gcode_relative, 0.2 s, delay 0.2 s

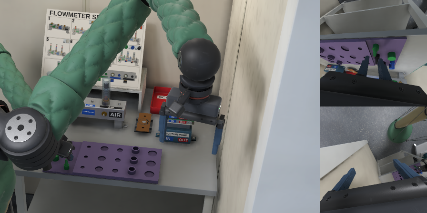R 80 -649 564, 0 0 -100, 0 100 0, 110. L 503 -141 66, 57 -8 -82, 14 99 0, 26. Base. Camera -871 -811 1272, 82 20 -54, 28 -96 7

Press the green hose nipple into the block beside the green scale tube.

T2 G91 G1 X0.1 Y-0.4 Z-7.5
